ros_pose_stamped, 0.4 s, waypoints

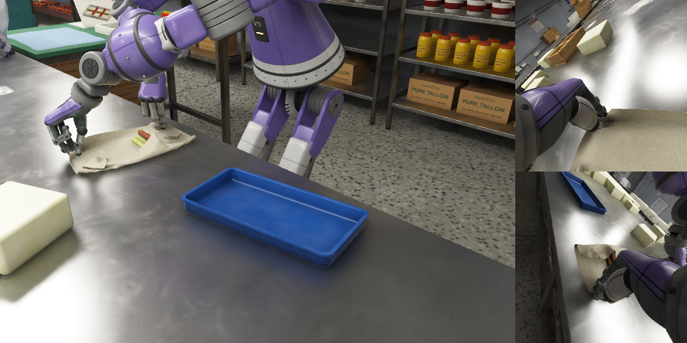R 333 -67 16, 0 -1 -100, 68 74 0, 0, tips 14 36 126, 22 47 125, 8 48 126, -10 42 56. L 566 -72 15, 0 0 -100, -66 75 0, 0, tips 15 -37 125, 23 -49 125, 8 -48 126, -10 -43 56. Base. Camera 944 931 466, -62 -64 -46, -72 69 0
right_pose: {position: {x: 0.3334, y: -0.0671, z: 0.0157}, orientation: {x: 0.363, y: 0.932, z: -0.003, w: 0.003}}
right_gripper: {position: 0.0000}
right_thumb: {thumb_x: 0.0140, thumb_y: 0.0357, thumb_z: 0.1260}
right_index: {index_x: 0.0221, index_y: 0.0474, index_z: 0.1247}
right_middle: {middle_x: 0.0081, middle_y: 0.0485, middle_z: 0.1261}
right_ring: {ring_x: -0.0101, ring_y: 0.0423, ring_z: 0.0563}
left_pose: {position: {x: 0.5662, y: -0.0716, z: 0.0153}, orientation: {x: -0.353, y: 0.936, z: 0.000, w: 0.002}}
left_gripper: {position: 0.0000}
left_thumb: {thumb_x: 0.0150, thumb_y: -0.0374, thumb_z: 0.1251}
left_index: {index_x: 0.0227, index_y: -0.0489, index_z: 0.1252}
left_middle: {middle_x: 0.0080, middle_y: -0.0484, middle_z: 0.1258}
left_ring: {ring_x: -0.0100, ring_y: -0.0426, ring_z: 0.0560}
base: {forward: 0.0000, left: 0.0000, turn_left: 0.000}

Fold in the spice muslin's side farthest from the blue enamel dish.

right_pose: {position: {x: 0.3341, y: -0.0671, z: 0.0182}, orientation: {x: 0.363, y: 0.932, z: -0.004, w: 0.001}}
right_gripper: {position: 0.0004}
right_thumb: {thumb_x: 0.0168, thumb_y: 0.0621, thumb_z: 0.1165}
right_index: {index_x: 0.0201, index_y: 0.0385, index_z: 0.1208}
right_middle: {middle_x: 0.0047, middle_y: 0.0376, middle_z: 0.1204}
right_ring: {ring_x: -0.0101, ring_y: 0.0427, ring_z: 0.0558}
left_pose: {position: {x: 0.5652, y: -0.0694, z: 0.0178}, orientation: {x: -0.353, y: 0.936, z: 0.003, w: 0.002}}
left_thumb: {thumb_x: 0.0170, thumb_y: -0.0599, thumb_z: 0.1163}
left_index: {index_x: 0.0204, index_y: -0.0395, index_z: 0.1212}
left_middle: {middle_x: 0.0045, middle_y: -0.0379, middle_z: 0.1200}
left_ring: {ring_x: -0.0100, ring_y: -0.0429, ring_z: 0.0557}
base: {forward: 0.0000, left: -0.0003, turn_left: 0.000}
